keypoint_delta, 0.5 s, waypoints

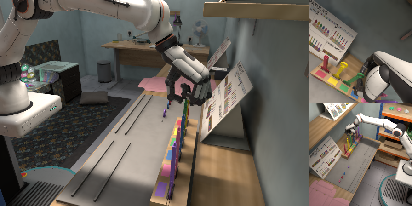R 108 292 625, -7 100 5, 97 8 -24, 8, tips 24 46 155, 25 88 157, 9 62 105, -14 57 94, -30 55 84. Base. Camera 1315, 1 42 91, 100 -3 0

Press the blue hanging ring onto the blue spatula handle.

R501466511506501499497500500t500500500i500499500m500500501r500500500l500500499 B500500500
